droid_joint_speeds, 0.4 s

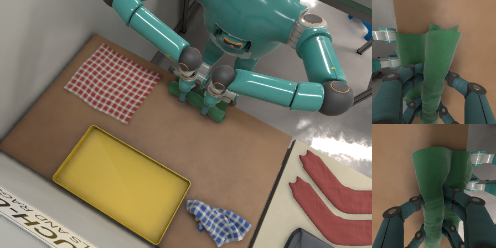R joints 136 55 -93 115 106 -73 -94, 436 -43 824, -1 5 -100, -100 0 1, 28, tips 0 -22 145, 12 23 146, -12 23 146. L joints 138 56 -95 115 -75 72 85, 442 48 824, 1 -5 -100, 100 0 1, 33, tips 0 24 145, 12 -25 146, -12 -27 146. Torso joints 311. Base. Camera 823 101 1669, -31 -10 -95, -49 87 7

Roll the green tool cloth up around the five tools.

[0.02, -0.01, 0.05, -0.25, 0.04, -0.13, -0.22, 0.91, 0.000, 0.006, 0.001, 0.000, -0.004, -0.001, 0.000, -0.005, -0.001, 0.02, -0.04, 0.05, -0.30, 0.08, 0.13, -0.26, 0.90, 0.000, -0.005, -0.001, 0.000, 0.002, -0.002, 0.000, 0.003, -0.001, 0.000, 0.000, 0.000, 0.000]
